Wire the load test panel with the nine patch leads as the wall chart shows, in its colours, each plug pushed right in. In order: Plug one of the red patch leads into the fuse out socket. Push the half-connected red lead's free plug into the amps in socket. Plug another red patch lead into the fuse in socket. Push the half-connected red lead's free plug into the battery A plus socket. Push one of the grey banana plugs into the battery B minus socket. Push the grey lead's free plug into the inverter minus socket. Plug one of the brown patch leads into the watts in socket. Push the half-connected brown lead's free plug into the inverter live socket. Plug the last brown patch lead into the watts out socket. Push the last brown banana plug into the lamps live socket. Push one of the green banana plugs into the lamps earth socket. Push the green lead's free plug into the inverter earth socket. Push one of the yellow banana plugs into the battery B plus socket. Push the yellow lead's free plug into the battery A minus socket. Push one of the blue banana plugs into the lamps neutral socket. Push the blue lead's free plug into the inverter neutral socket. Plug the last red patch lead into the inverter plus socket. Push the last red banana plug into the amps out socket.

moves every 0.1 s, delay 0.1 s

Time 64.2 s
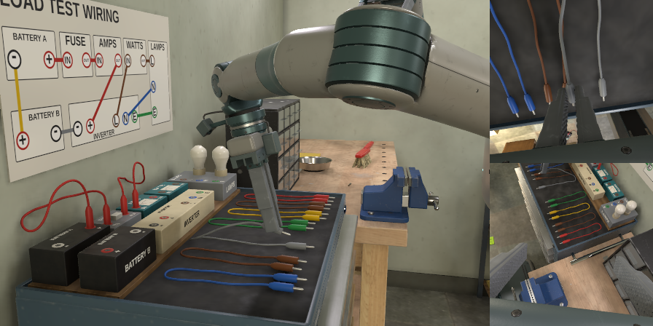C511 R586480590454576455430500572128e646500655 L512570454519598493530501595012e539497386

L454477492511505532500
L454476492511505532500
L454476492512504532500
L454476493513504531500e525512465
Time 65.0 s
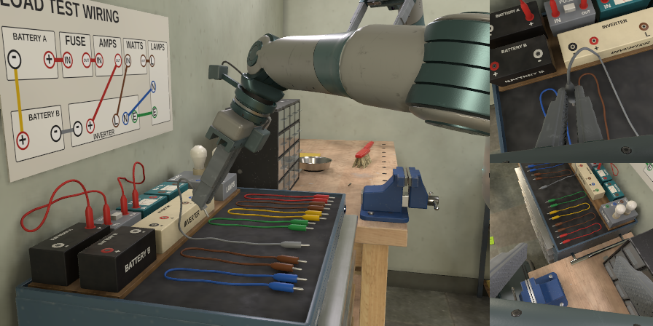C511 R586480590454576455430500572128e646500655 L480556450450584521540501592012e555501363

L454494491513504528500
L455498492512503525500
L460502493510503520500
L466505495508502515500
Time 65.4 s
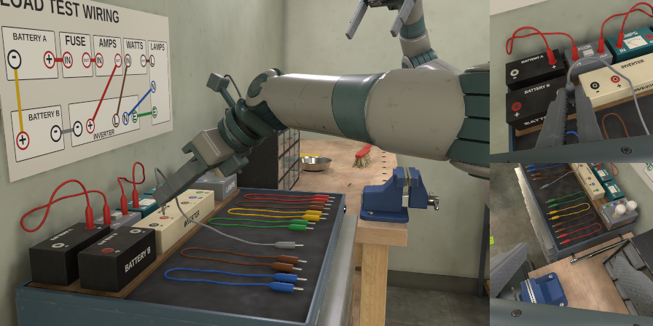C511 R586480590454577455430500572128e646500655 L463554447428560535544501590012e562511355

L475508497
L484510499503501504500
L491508500501500502500
L496506500
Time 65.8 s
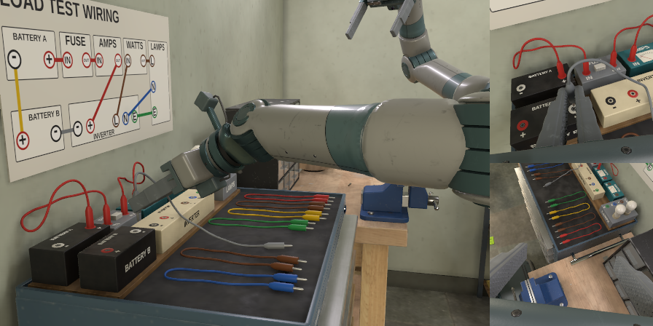C511 R586480590454577455430500572128e646500655 L455556446423550539545500589012e561517354

L498503500
hold
hold
hold
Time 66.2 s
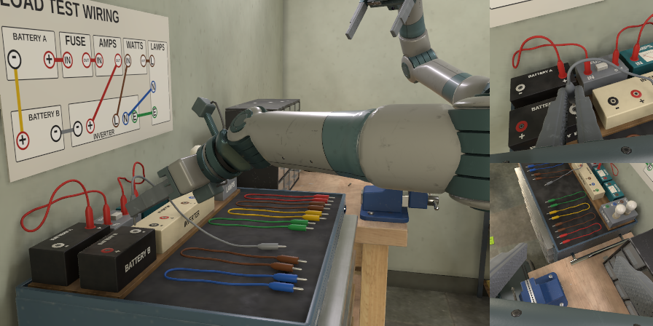C511 R586480590454577455430500572128e646500655 L454558446423550539545500589012e561518354

hold
hold
hold
L502498500
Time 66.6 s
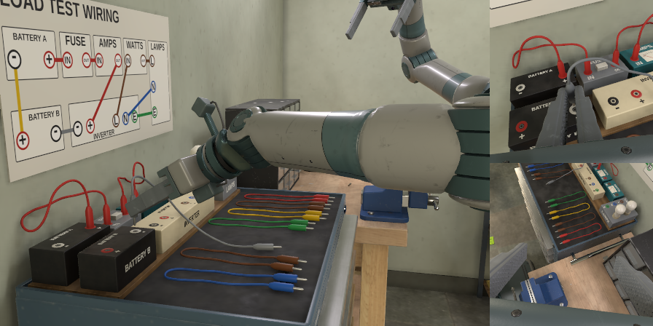C511 R586480590454577455430500572128e646500655 L454558446423550539545500589012e561518354

hold
hold
hold
hold
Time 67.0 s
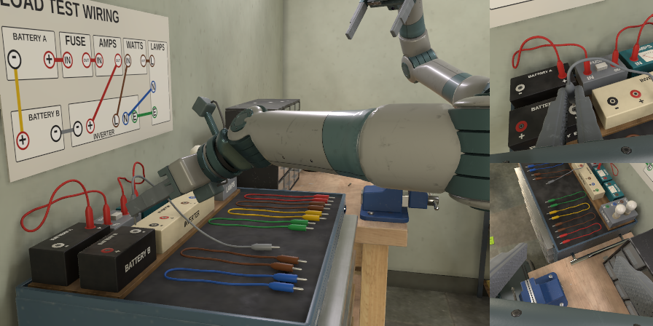C511 R586480590454577455430500572128e646500655 L454558446423550539545500589012e561518354

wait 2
L501500500
L501502500
L501506500e498499502
L501509500
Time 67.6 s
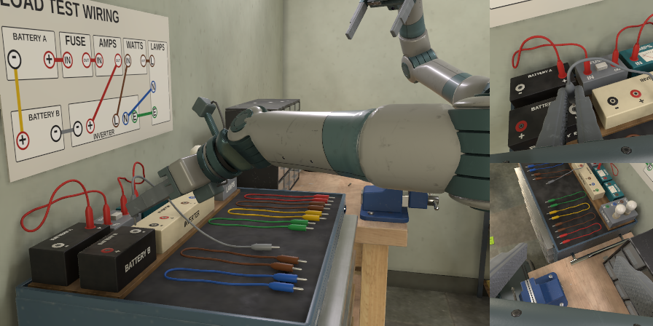C511 R586480590454577455430500572128e646500655 L454558446423550539545500589012e561518354

L501511500
L502512500
L502514500
L502514500
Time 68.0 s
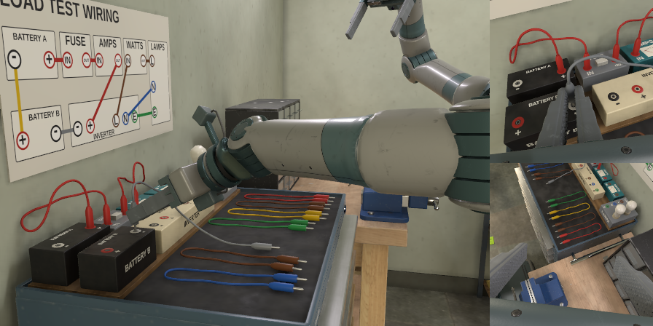C511 R586480590454577455430500572128e645500655 L454561446422550539545500589012e560519355

L501515500
L501513500
hold
hold
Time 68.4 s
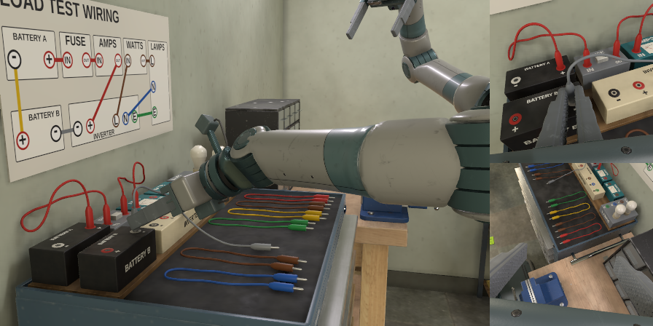C511 R587480590454576455430500572128e645500655 L454564446422548539545501589012e560521354

L501503500
L501498500
L501497500
hold
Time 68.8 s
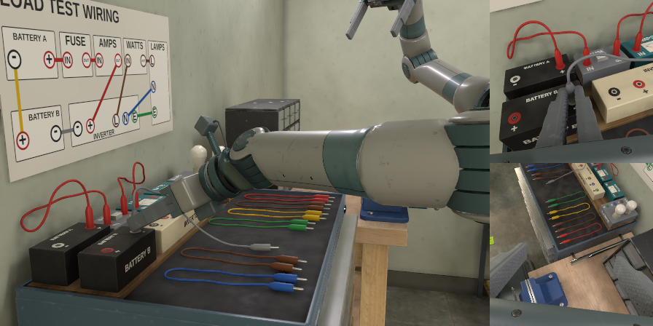C511 R586480590454576455430500572128e645500655 L454564446422549539545501589012e560521355

hold
hold
hold
L502497500500501500514
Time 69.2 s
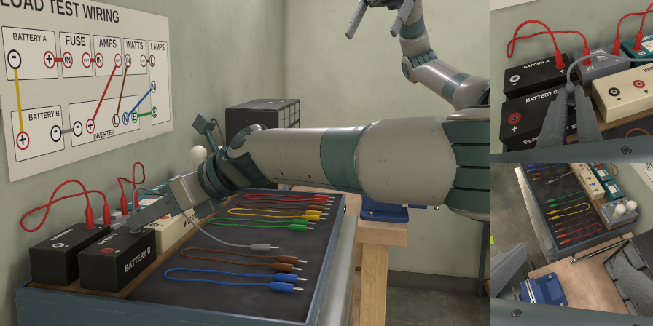C511 R586480590454577455430500572128e645500655 L454564446423550539545500589012e560520355

L502497500500501500510
L502497500
hold
hold
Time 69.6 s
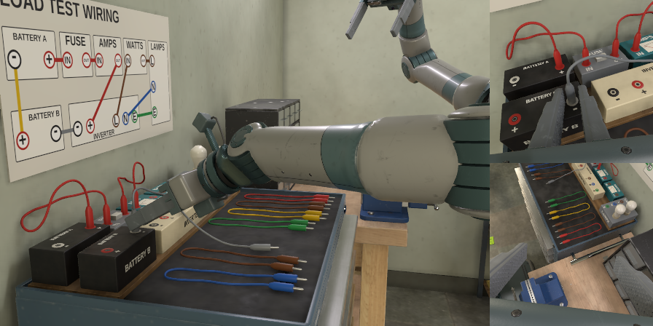C511 R586480590454576455430500572128e645500655 L454564446423550539546500589022e560520355

L503497498
L506493497
L512488495500499499500
L517485495499499497500
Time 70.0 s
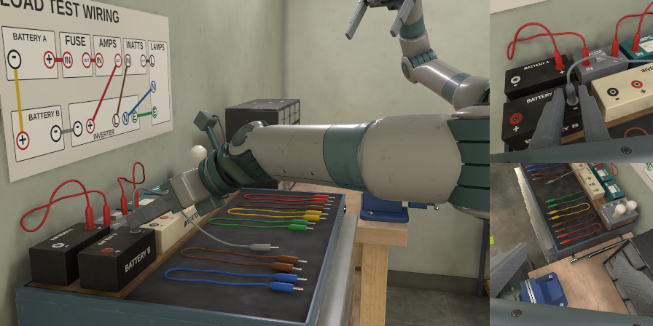C511 R586480590454577455430500572128e645500655 L455562445423550539546500589022e561520354

L524484496497498493500e505485498
L528486499494497489500
L532491503491495483500
L534497508489494478500
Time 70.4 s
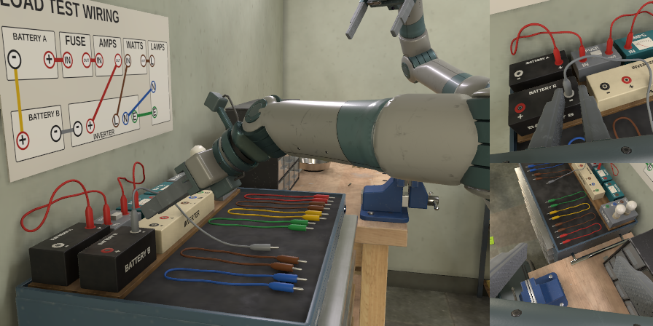C511 R586480590454577455430500572128e645500655 L462558444427558535543500590022e564516352

L535502512488493473500
L536504514488492470500
L538505515488492469500e467464544
L539504516488492468500e468465547
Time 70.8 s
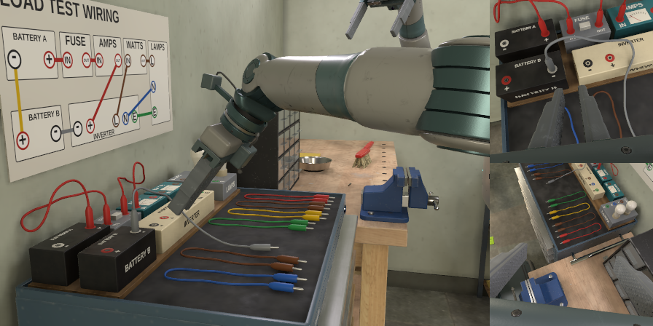C511 R586480590454577455430500572128e645500655 L474558448446581521535500594022e557506360

L539504516488492468500
L539503516489492467500
L539504516491492467500
L538506516492492467500
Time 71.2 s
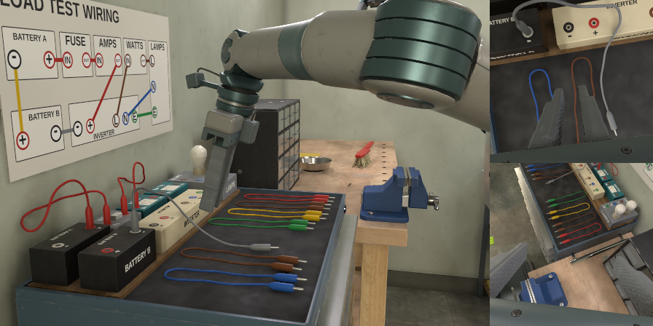C511 R586480590454576455430500572128e646500655 L487560453479598505526501596022e547496375

L536509515492492467500
L534512514493492468500
L532516513494492469500
L530519512495492470500e479516536
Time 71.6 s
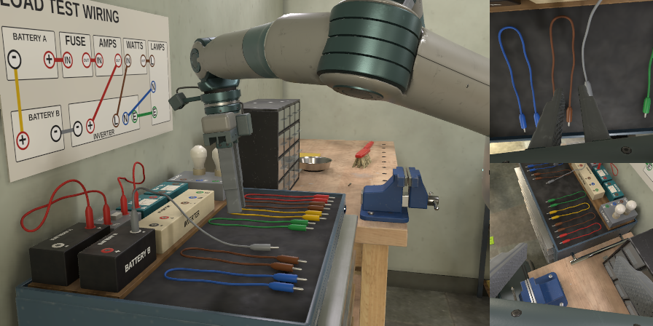C511 R586480590454577455430500572128e646500655 L499563459517599497517500599022e538495390

L526519510496494474500
L521517509497495479500
L516513507499497486500
L512510504499498491500
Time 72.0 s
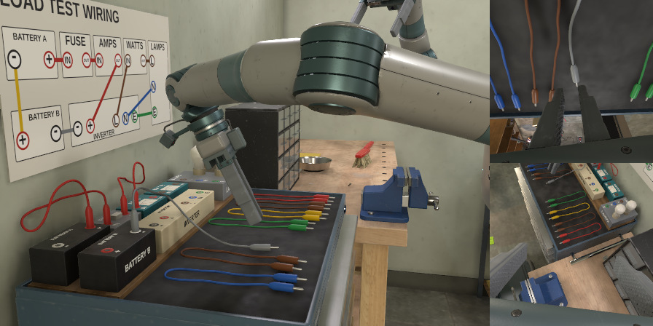C511 R586480590454576455430500572128e646500655 L507570463545589495510501599022e531500400

L507505502500499496500
hold
hold
hold
hold
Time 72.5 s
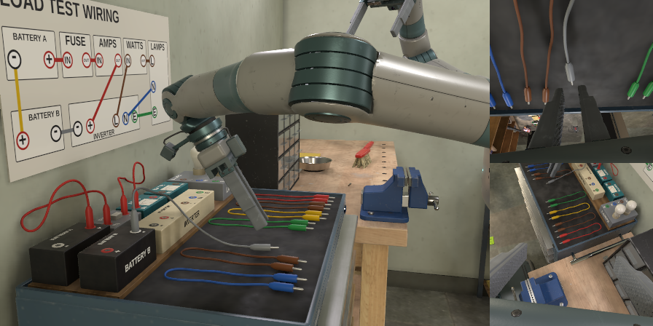C511 R586480590454576455430500572128e646500655 L509572464550586495509501600022e530503403

hold
L501500498
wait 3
L501504499
L501509499
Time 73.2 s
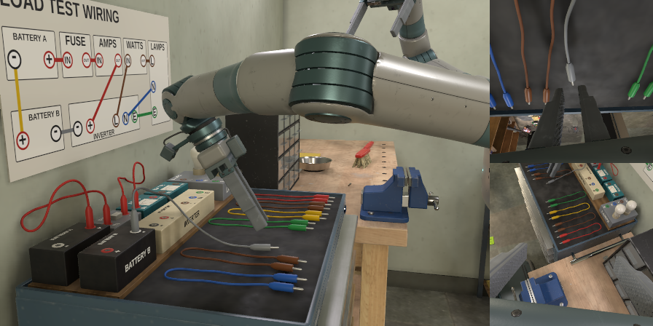C511 R586480590454576455430500572128e646500655 L509572464550586495509501600022e530503402

L501517500
L501521500
L501522500
L501519499
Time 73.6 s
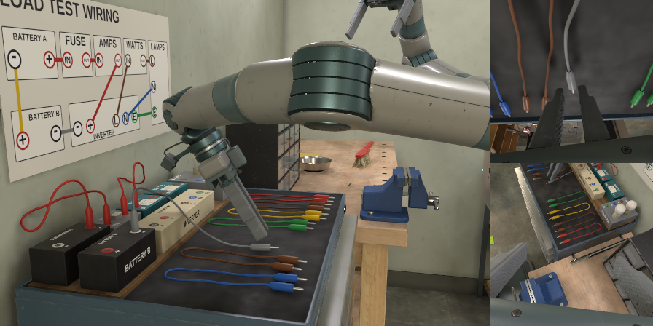C511 R586480590454576455430500572128e646500655 L509578464550586495509501600022e529506402

L501514499
L501509499
hold
hold
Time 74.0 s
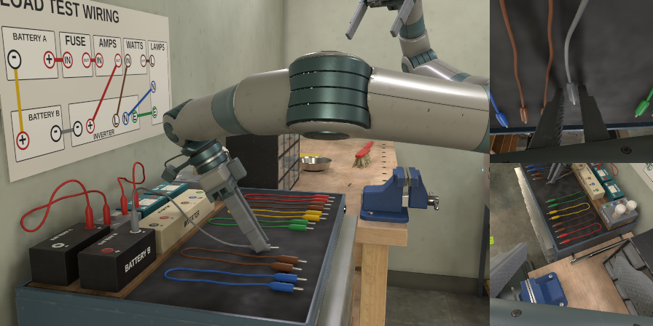C511 R586480590454576455430500572128e646500655 L509583464550586495509501600022e529508403

hold
L501500499500500501479
hold
hold
hold
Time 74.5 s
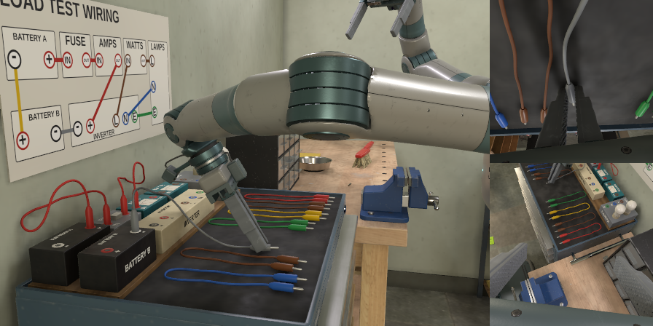C511 R586480590454576455430500572128e646500655 L509583464550587495509501600012e529509402

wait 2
L501496499
L500491499
L498485499501501503500
L494481498501502506500
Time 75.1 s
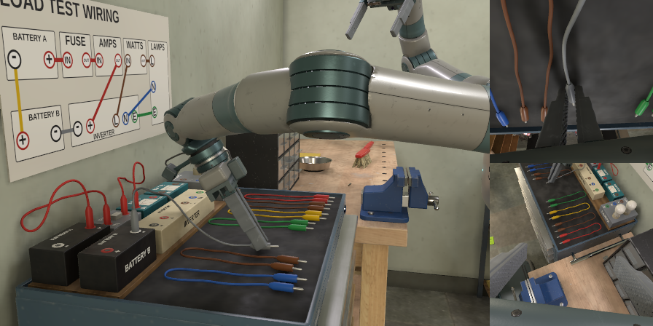C511 R586480590454576455430500572128e646500655 L509582464549587495509501600012e529508402

L489477498501503512500
L484476497502505517500
L478476497503507523500
L474479496505508527500e515477479
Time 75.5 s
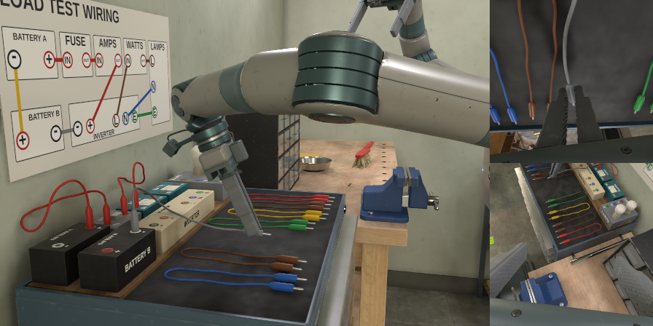C511 R586480590454576455430500572128e646500655 L504574463536593495513501599012e531503400

L471481496506509530500
L469482496507509531500
L469481498508509532500
L468480498509509532500
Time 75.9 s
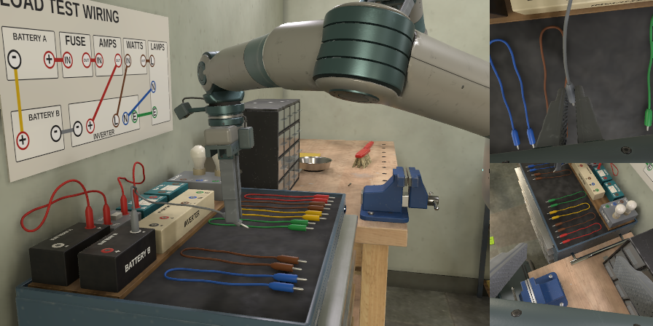C511 R586480590454576455430500572128e646500655 L494568462502600499523501597012e537496392

L469480499510510532500
L469480499511510531500
L469481499512510530500
L468482499512509530500e520518464
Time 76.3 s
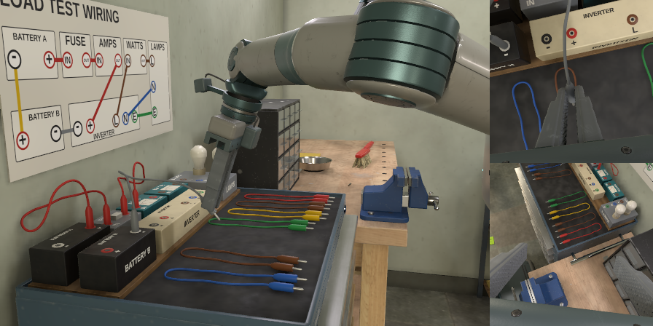C511 R586480590454576455430500572128e646500655 L483562462466593512534501594012e544496379

L468486499513509530500e520523465
L468489500514509530500e520528466
L468494500514509528500e518533469
L468497499513508525500
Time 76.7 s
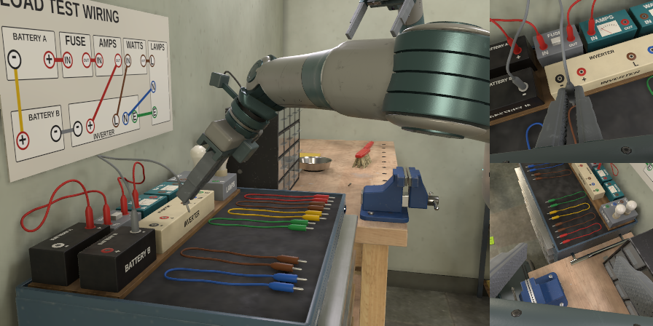C511 R586480590454576455430500572128e646500655 L472557462438573529544500590012e551503367

L471501499511507520500
L475505500509505515500
L481508501506503509500
L486509501503502505500
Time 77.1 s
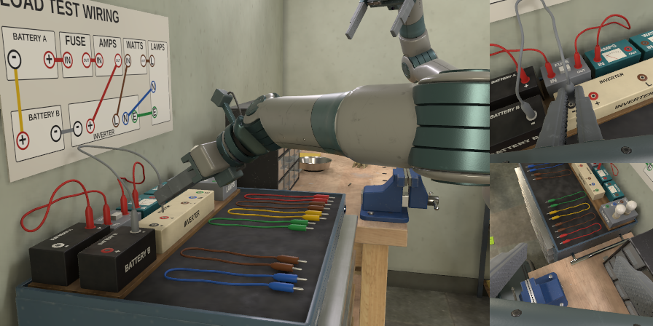C511 R586480590454577455430500572128e646500655 L462558462427553543550500586012e554513361

L491507501
L495506501501500501500
hold
hold
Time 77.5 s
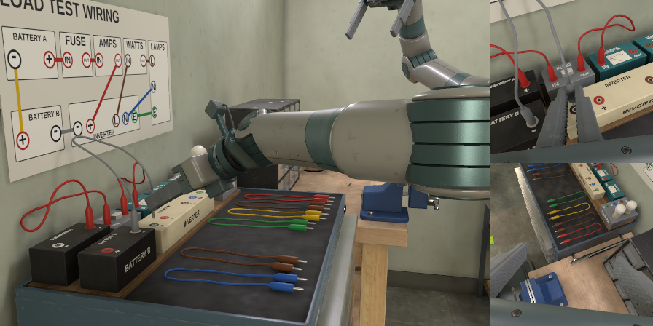C511 R586480590454577455430500572128e646500655 L458560463426550544551500586012e554517361

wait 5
L502498500
hold
hold
hold
L501501499
L501503499
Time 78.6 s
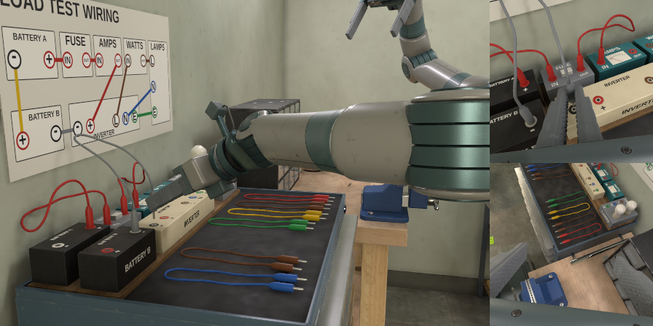C511 R586480590454577455430500572128e646500655 L459560463426550544551500586012e554517361

L501506499
L501508499
L501511500
L501513500e497503503
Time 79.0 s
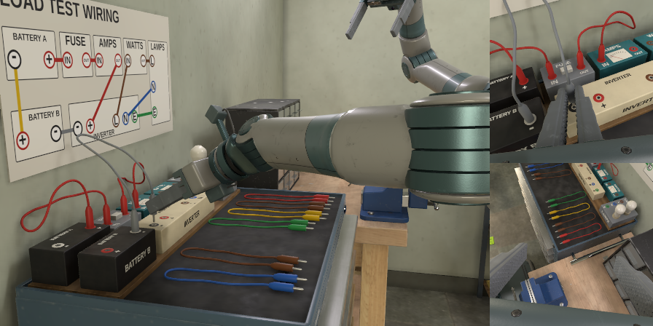C511 R586480590454577455430500572128e646500655 L459562463426550544551500586012e553518361

L501514500
L501514500
L501514499
L501513499
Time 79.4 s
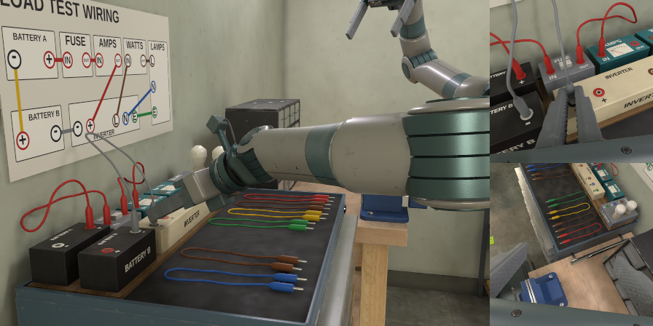C511 R587480590454576455430500572128e645500655 L459566463425549544551500586012e553520361

L501513499
L501509500
L501503500
L501498500
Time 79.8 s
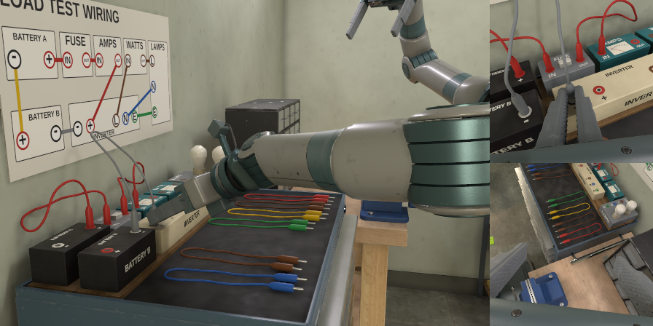C511 R587480590454576455430500572128e645500655 L459567463425548545551500586012e553521361

L501497500
hold
hold
hold
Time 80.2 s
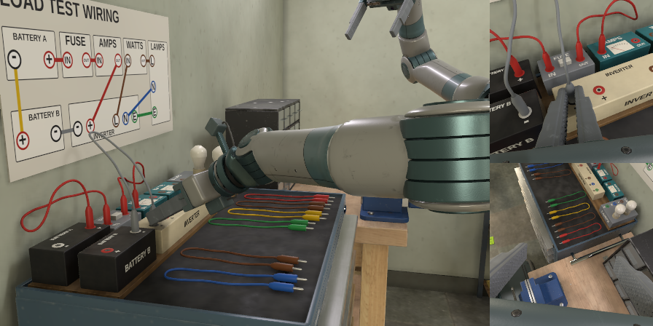C511 R586480590454577455430500572128e645500655 L458567463426550544551500586012e553520361

hold
L501497500500500501515
L502497500500500501510
hold
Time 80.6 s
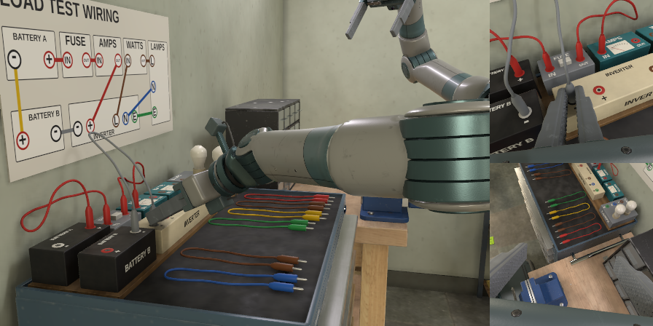C511 R586480590454577455430500572128e645500655 L458567463426550544551500586026e553520361

L501500499
L501499499
L503497498
L506493496
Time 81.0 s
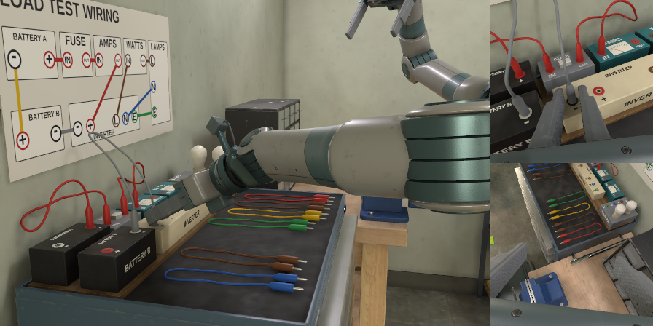C511 R586480590454577455430500572128e645500655 L459567463425550544551500586022e553520361

L511489493499500499500
L517485491498500497500
L524484490496499493500
L530486489494499489500e508477496
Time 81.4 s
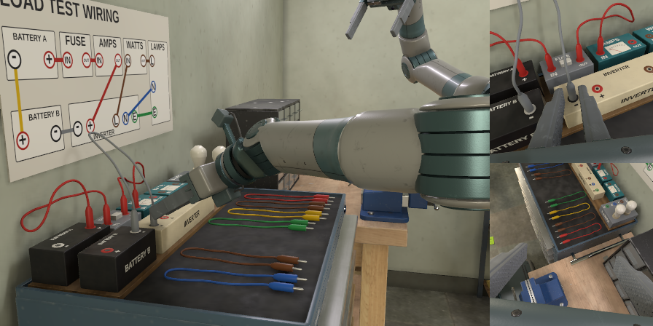C511 R586480590454577455430500572128e645500655 L462563461426552543551500586022e555519359

L533491489491498484500
L536496490488498479500
L539501492485497475500
L541504493484497472500
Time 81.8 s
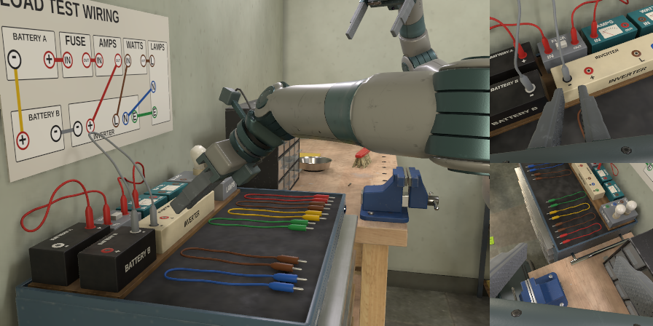C511 R586480590454576455430500572128e646500655 L473560457437569536549500587022e558511358

L543505493483497470500
L543504492483497470500e481468531
L544503492484497469500
L544502492484497469500
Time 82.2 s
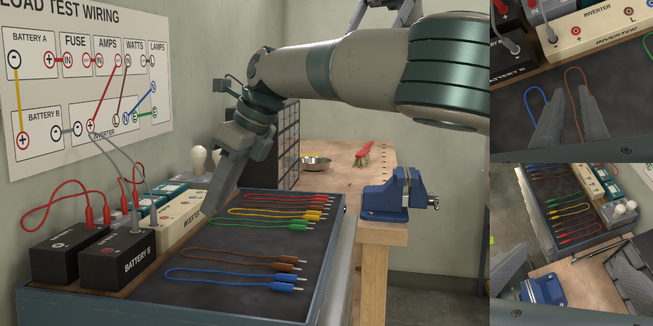C511 R586480590454577455430500572128e645500655 L487562455463591519546501589022e553501366

L543502493485497469500
L542503493485497470500
L541506493485496470500
L540509493485496469500e478495537
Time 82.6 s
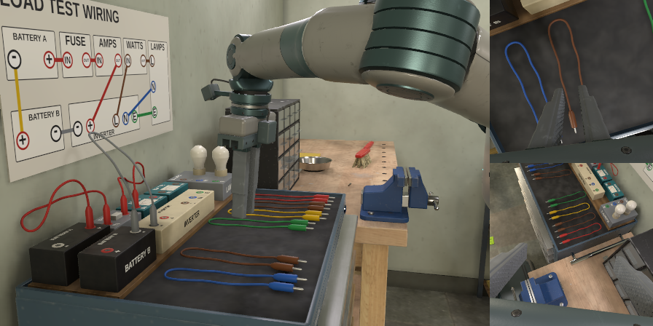C511 R586480590454576455430500572128e646500655 L501563452497600501543500590022e547494376

L538513493486497470500
L535515494487497472500
L531515494489498476500
L526514495491498480500
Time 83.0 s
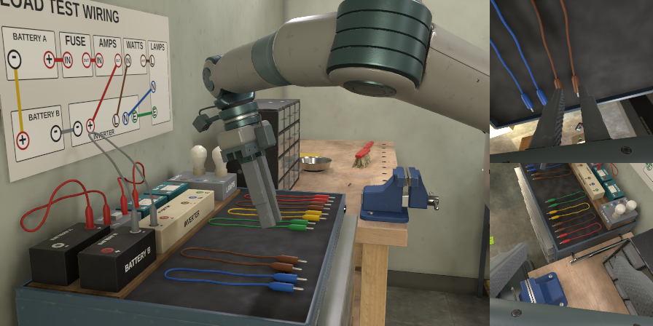C511 R586480590454576455430500572128e646500655 L514568450531594486539500592022e540494387

L519511496494499486500
L513508497497499492500
L508504498498499496500
hold
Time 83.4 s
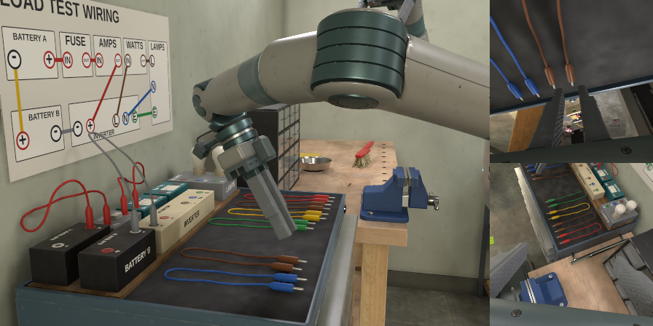C511 R586480590454576455430500572128e646500655 L520572449546587481538501592022e536497392

hold
hold
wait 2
L501504499
L501509499
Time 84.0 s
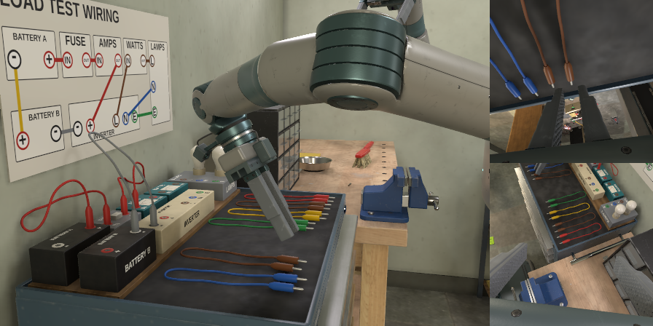C511 R586480590454576455430500572128e646500655 L521572449547586480537501593022e535498393

L501517499501499500500
L501522499
L501523498
L500519499500499501500
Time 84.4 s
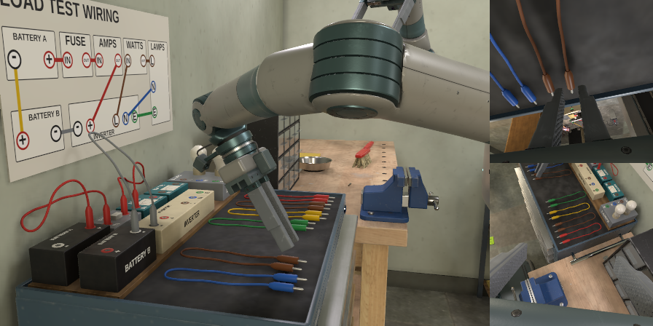C511 R586480590454576455430500572128e646500655 L521578449547586481537500593022e535500392

L501514499
L501509500e498502503
hold
hold
